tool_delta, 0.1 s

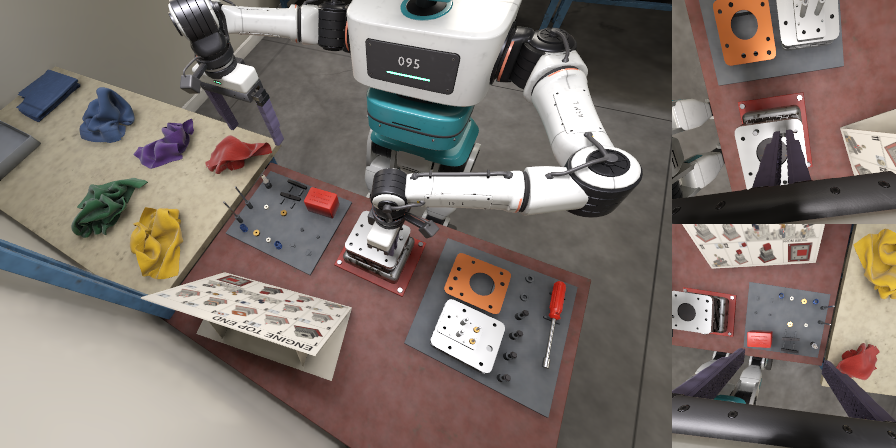R -272 508 536, 0 100 0, -88 0 48, 128. L 29 715 302, 1 100 0, -48 1 -88, 9. Base. Camera 866, -13 88 47, 99 15 0

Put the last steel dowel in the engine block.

R500500500500500500500 L446509492499499500491 B500500500
